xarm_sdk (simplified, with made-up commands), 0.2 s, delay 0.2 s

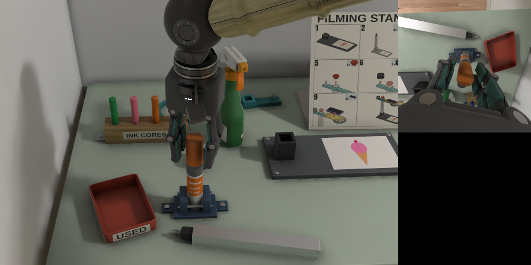R 842 73 144, 1 0 -100, 63 77 1, 43. Camera 277 315 663, 72 -32 -62, -40 -92 0
arm.set_servo_cartesian([841.6, 72.5, 144.1, 179.6, 0.3, 140.7])
arm.set_gripper_position(327)

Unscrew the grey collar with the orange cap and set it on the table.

arm.set_servo_cartesian([841.5, 73.4, 120.1, 179.4, 0.4, 140.8])
